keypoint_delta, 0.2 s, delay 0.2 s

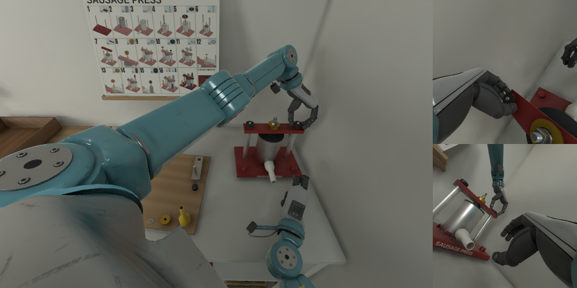R 239 469 312, 34 54 77, 37 -83 42, 40, tips 15 19 124, 21 74 125, 4 74 125. L 289 360 505, 0 100 0, -95 0 32, 23, tips 19 -28 124, 23 -70 126, 6 -62 125. Base. Head 47 42. Camera 553, 0 67 74, 100 0 0

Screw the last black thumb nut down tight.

R499500500499503498502496501t500500500m500500500 L500500497490499496504501506t499503500i500497499m501495500 B500500500
